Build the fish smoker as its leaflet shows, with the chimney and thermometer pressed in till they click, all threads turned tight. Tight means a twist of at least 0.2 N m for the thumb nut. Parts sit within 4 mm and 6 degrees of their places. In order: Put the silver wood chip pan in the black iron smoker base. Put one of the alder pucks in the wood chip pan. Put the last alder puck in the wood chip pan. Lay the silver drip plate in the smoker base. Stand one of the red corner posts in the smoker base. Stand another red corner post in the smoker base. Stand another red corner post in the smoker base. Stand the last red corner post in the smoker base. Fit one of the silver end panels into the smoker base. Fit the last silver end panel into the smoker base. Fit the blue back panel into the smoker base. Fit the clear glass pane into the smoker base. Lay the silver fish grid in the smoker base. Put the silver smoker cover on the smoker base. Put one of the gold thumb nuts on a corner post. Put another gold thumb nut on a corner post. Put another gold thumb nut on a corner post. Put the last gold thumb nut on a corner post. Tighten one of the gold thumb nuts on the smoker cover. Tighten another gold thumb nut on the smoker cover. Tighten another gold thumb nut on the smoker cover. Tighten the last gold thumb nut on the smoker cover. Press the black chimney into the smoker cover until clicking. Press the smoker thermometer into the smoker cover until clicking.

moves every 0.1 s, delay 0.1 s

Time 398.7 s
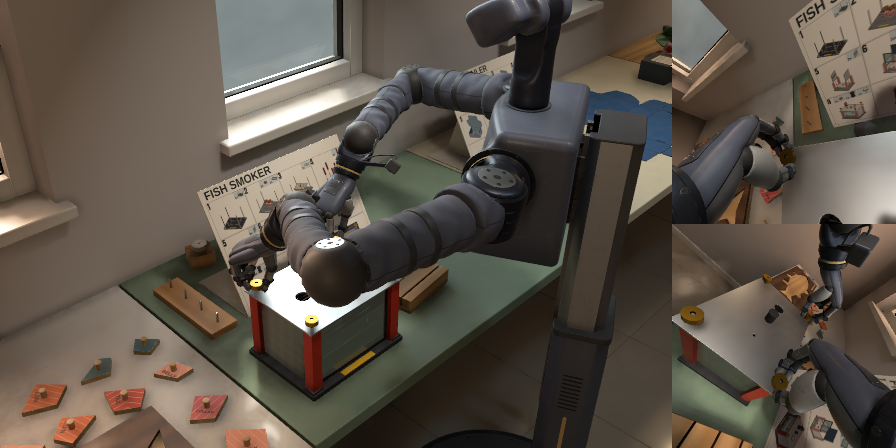C532 R498719588501600500429500430017t514530624i524562626m506562625r490540561l479539555e545668679 L459719548500600499589499454017t515469624i524435625m506439624r490460563l479461557e499650460

R501499498500536500500t505517496r500501498l500501498 L502499500501535500500r500500497l500500498
R501499498500533500500 L502499500500533500500l500500498
R500499498501533500500 L502499500500532499500
R500499498501533500500t506517495r499501499l500501499 L502499500500532499500r500499498l500499498e495508505
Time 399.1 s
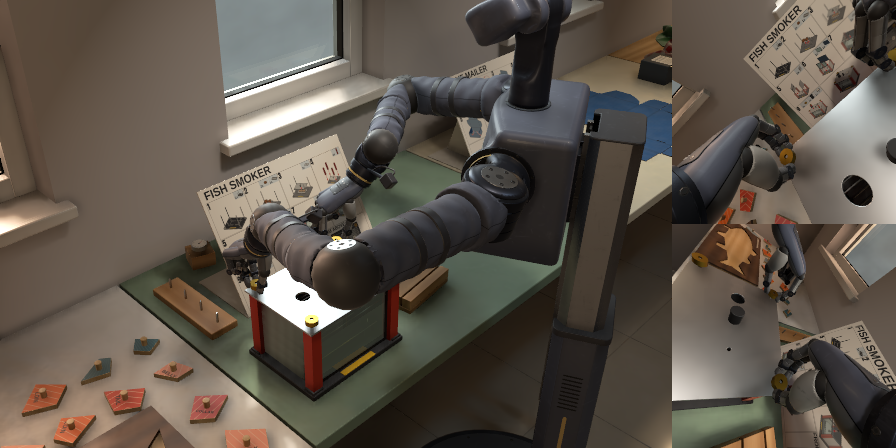C532 R498718588500600499403500477017t513530625i524562626m506562625r491540558l479540552e541673673 L459718548500600499552500415017t515469624i524436626m506439625r490460559l479461554e502649457

R500499497501533500500 L502499500501533499500e494517505
R500500497501537500500e477500465 L502499500500538499500e490525510
R500500497501543500500r500501499l500501499e473484461 L502499499500544499500t502489497r499499498l500499499
R499499497501544499500e474474462 L502499499500544499500
